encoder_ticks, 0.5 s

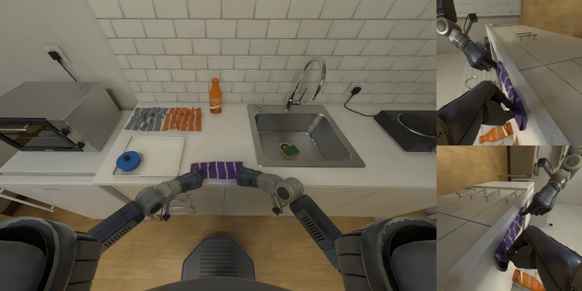R joints 104 33 -126 114 48 -41 -96, 424 -112 942, 78 0 -63, -8 99 -10, 0, tips 7 53 121, 19 36 119, 6 47 63, -10 43 56, -22 42 51. L joints 97 44 -135 114 32 -18 -70, 419 102 940, 83 -1 -56, 1 100 0, 0, tips 12 -40 125, 18 -51 126, 6 -45 63, -10 -43 56, -22 -42 51. Torso joints 685. Base. Head 0 52. Camera 107 0 1540, 62 0 -78, 0 -100 0
3227,2422,616,3350,2596,1582,961,0,7,53,121,19,36,119,6,47,63,-10,43,56,-22,42,51,3150,2543,515,3339,2411,1847,1247,0,12,-40,125,18,-51,126,6,-45,63,-10,-43,56,-22,-42,51,685,0,0,2048,2047,2634

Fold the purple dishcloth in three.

3222,2442,595,3345,2586,1618,976,0,18,73,111,22,23,111,7,44,63,-11,44,55,-21,41,52,3170,2541,489,3332,2395,1872,1241,0,17,-57,119,20,-36,120,6,-45,63,-10,-43,56,-22,-42,51,686,0,0,2048,2047,2634
